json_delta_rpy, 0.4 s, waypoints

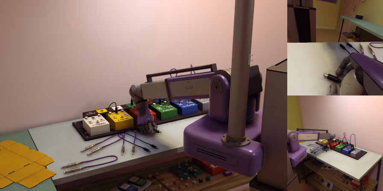R 524 -137 -3, -39 -24 -89, -50 86 -1, 9, tips 17 28 104, 18 67 104, 7 36 87, -8 31 78, -19 33 71. Base. Camera -528 1167 797, 61 -71 -34, -76 -65 -2

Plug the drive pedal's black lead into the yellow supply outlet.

{"arm": {"position": {"x": 0.0, "y": 0.3, "z": -2.6}, "rotation": {"roll": -0.1, "pitch": -0.1, "yaw": 0.0}, "grip": 0.03, "thumb": {"thumb_x": 0.1, "thumb_y": 5.0, "thumb_z": -0.2}, "index": {"index_x": 0.0, "index_y": -3.0, "index_z": 1.0}, "middle": {"middle_x": 0.0, "middle_y": 0.0, "middle_z": 0.1}, "ring": {"ring_x": -0.1, "ring_y": 0.2, "ring_z": -0.8}, "little": {"little_x": 0.5, "little_y": 0.3, "little_z": 0.4}}, "base": {"forward": 0.2, "left": -0.1, "turn_left": 0.0}}
